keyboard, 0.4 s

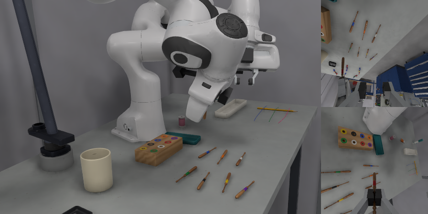R 115 239 893, -11 74 66, 53 -52 67, 3. L 240 206 989, -10 89 -44, 99 7 -8, 28. Camera 1296, -1 27 96, 100 4 0

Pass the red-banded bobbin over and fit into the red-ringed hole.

R> a54 f27 w65 k15 x3 L> d18 r1 w26 i2 l1
